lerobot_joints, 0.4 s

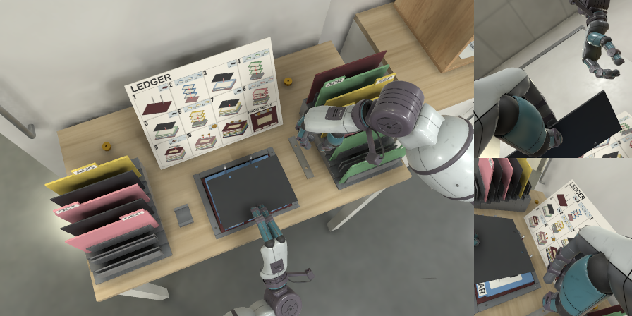R joints 103 43 -53 90 79 -79 -3, 834 -194 250, -1 -1 -100, 73 69 -1, 13, tips 21 41 153, 33 75 154, 9 74 155. L joints 69 30 -75 108 -79 -75 100, 747 -15 132, 100 -1 -4, -4 0 -100, 0, tips 21 -48 153, 26 -66 151, 6 -65 152. Torso joints 425. Base. Camera 539 124 1114, 35 -13 -93, -36 -93 -1
{"right_j1.pos": 102.7, "right_j2.pos": 43.1, "right_j3.pos": -52.8, "right_j4.pos": 89.6, "right_j5.pos": 79.3, "right_j6.pos": -79.5, "right_j7.pos": -3.3, "right_grip.pos": 11, "right_thumb_x.pos": 21.2, "right_thumb_y.pos": 41.3, "right_thumb_z.pos": 153.5, "right_index_x.pos": 33.3, "right_index_y.pos": 74.8, "right_index_z.pos": 154.4, "right_middle_x.pos": 8.6, "right_middle_y.pos": 74.5, "right_middle_z.pos": 154.8, "left_j1.pos": 68.9, "left_j2.pos": 30.0, "left_j3.pos": -75.4, "left_j4.pos": 108.4, "left_j5.pos": -79.1, "left_j6.pos": -74.9, "left_j7.pos": 99.9, "left_grip.pos": 0, "left_thumb_x.pos": 21.2, "left_thumb_y.pos": -48.4, "left_thumb_z.pos": 153.0, "left_index_x.pos": 25.9, "left_index_y.pos": -65.8, "left_index_z.pos": 151.5, "left_middle_x.pos": 6.2, "left_middle_y.pos": -65.2, "left_middle_z.pos": 152.4, "t1.pos": 425.4, "forward.pos": 0.0, "left.pos": 0.0, "turn_left.pos": 0.0}

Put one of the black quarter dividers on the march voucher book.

{"right_j1.pos": 102.7, "right_j2.pos": 43.1, "right_j3.pos": -52.8, "right_j4.pos": 89.7, "right_j5.pos": 79.3, "right_j6.pos": -79.5, "right_j7.pos": -3.2, "right_grip.pos": 11, "right_thumb_x.pos": 21.1, "right_thumb_y.pos": 41.3, "right_thumb_z.pos": 153.5, "right_index_x.pos": 33.4, "right_index_y.pos": 73.9, "right_index_z.pos": 154.8, "right_middle_x.pos": 8.6, "right_middle_y.pos": 74.5, "right_middle_z.pos": 154.8, "left_j1.pos": 71.3, "left_j2.pos": 28.8, "left_j3.pos": -75.1, "left_j4.pos": 104.3, "left_j5.pos": -76.2, "left_j6.pos": -72.1, "left_j7.pos": 98.4, "left_grip.pos": 0, "left_thumb_x.pos": 27.1, "left_thumb_y.pos": -78.0, "left_thumb_z.pos": 140.3, "left_index_x.pos": 28.6, "left_index_y.pos": -49.0, "left_index_z.pos": 143.4, "left_middle_x.pos": 6.6, "left_middle_y.pos": -58.5, "left_middle_z.pos": 149.9, "t1.pos": 425.5, "forward.pos": -0.1, "left.pos": -0.1, "turn_left.pos": 0.0}
